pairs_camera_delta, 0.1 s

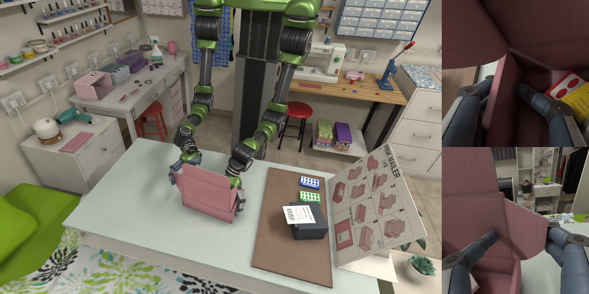R -150 132 961, -22 74 -63, -97 -16 16, 50, tips 0 -34 145, 12 33 146, -12 34 147. L 51 256 990, 10 98 -16, -86 17 48, 3, tips 0 8 143, 12 -15 147, -12 -10 146. Base. Camera 1156, 2 -78 -63

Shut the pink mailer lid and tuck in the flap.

R: position x=+12 y=-4 z=+10 rotation rx=-0.2 ry=+11.3 rz=+9.1 grip=-1 thumb thumb_x=+0 thumb_y=-1 thumb_z=+0 index index_x=+0 index_y=+0 index_z=+0 middle middle_x=+0 middle_y=-1 middle_z=+0 | L: position x=+1 y=+3 z=+2 rotation rx=-0.5 ry=+0.6 rz=-1.4 grip=-3 thumb thumb_x=+0 thumb_y=-19 thumb_z=-9 index index_x=+0 index_y=+29 index_z=-16 middle middle_x=+0 middle_y=+23 middle_z=-13 | base forward=+0 left=+0 turn_left=+0.0
